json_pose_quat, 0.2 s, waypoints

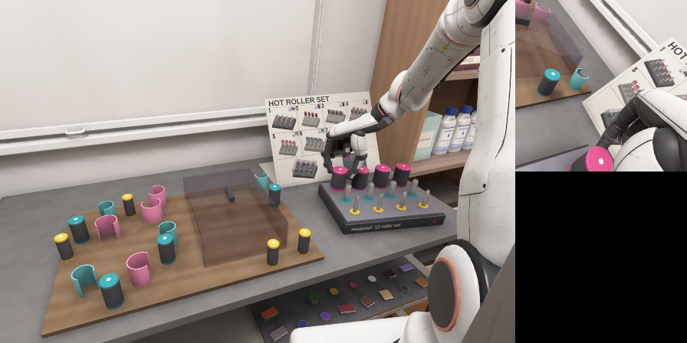R 661 -78 107, 0 0 -100, 71 71 0, 23, tips 21 36 176, 22 97 178, 10 64 89, -14 61 80, -31 60 72. Base. Camera -115 283 540, 87 -12 -47, -13 -99 2
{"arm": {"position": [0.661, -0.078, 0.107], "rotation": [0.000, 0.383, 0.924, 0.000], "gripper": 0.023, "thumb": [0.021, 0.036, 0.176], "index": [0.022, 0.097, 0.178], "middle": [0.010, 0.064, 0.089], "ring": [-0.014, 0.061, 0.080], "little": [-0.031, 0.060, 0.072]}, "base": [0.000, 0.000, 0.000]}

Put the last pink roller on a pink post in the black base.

{"arm": {"position": [0.661, -0.079, 0.103], "rotation": [0.002, 0.383, 0.924, 0.000], "gripper": 0.008, "thumb": [0.022, 0.050, 0.173], "index": [0.024, 0.083, 0.174], "ring": [-0.014, 0.061, 0.079]}}
